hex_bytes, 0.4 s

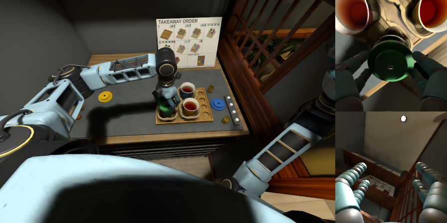R 311 60 168, -29 -94 19, 91 -33 -24, 85, tips 18 -50 131, 19 50 131, -19 50 131, -19 -50 131. L -6 468 319, 0 100 0, 75 0 -66, 73, tips 19 44 131, 19 -45 131, -19 -45 131, -19 44 131. Base. Head 17 60. Camera 1470, 0 87 50, 100 0 0

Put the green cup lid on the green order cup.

8008008008008008003D68008008008008008008008008008008008007F77F68008008008007BB800800800800800800800800800800800800800800800800800
